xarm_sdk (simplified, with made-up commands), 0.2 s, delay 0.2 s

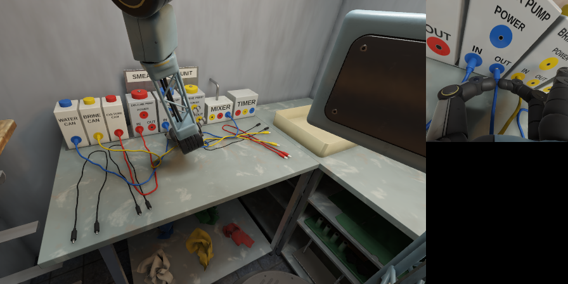R 819 -69 846, 85 -41 -34, -25 -87 42, 2, tips 0 -14 157, 30 121 160, 0 11 160, -30 121 160. Camera 119 391 1332, 59 -58 -56, -67 -74 7
arm.set_servo_cartesian([818.7, -69.2, 845.9, 128.8, -57.2, 30.1])
arm.set_gripper_position(13)
arm.move_thumb(0.0, -14.2, 157.5)
arm.move_index(30.3, 121.5, 160.0)
arm.move_middle(0.0, 11.4, 159.9)
arm.move_ring(-30.3, 120.9, 160.5)

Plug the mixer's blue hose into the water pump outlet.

arm.set_servo_cartesian([831.1, -74.3, 846.8, 128.2, -57.4, 30.1])
arm.set_gripper_position(0)
arm.move_thumb(0.0, -6.7, 154.4)
arm.move_index(30.3, 119.3, 161.6)
arm.move_middle(0.0, 0.0, 154.8)
arm.move_ring(-30.3, 115.4, 164.3)
